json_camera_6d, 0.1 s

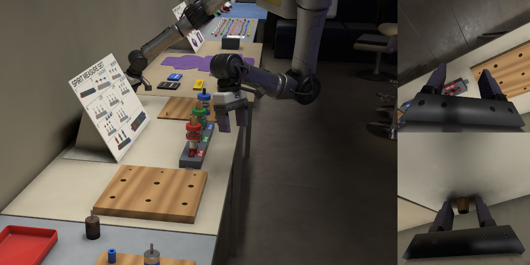R -318 -169 2296, -32 81 49, -47 31 -83, 46. L 102 -22 1506, 13 97 22, -71 24 -66, 67. Base. Camera 701, 2 -93 -36
{"right": {"position": [-0.318, -0.169, 2.296], "rotation": [0.820, 0.497, -0.283, -0.473, 0.309, -0.825], "gripper": 0.046}, "left": {"position": [0.102, -0.022, 1.506], "rotation": [0.694, 0.068, -0.717, -0.708, 0.240, -0.664], "gripper": 0.067}, "base": [0.000, 0.000, 0.000]}

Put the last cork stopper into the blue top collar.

{"right": {"position": [-0.318, -0.169, 2.296], "rotation": [0.820, 0.497, -0.283, -0.473, 0.310, -0.825], "gripper": 0.006}, "left": {"position": [0.102, -0.022, 1.506], "rotation": [0.694, 0.068, -0.716, -0.708, 0.241, -0.663], "gripper": 0.067}, "base": [0.000, 0.000, 0.000]}
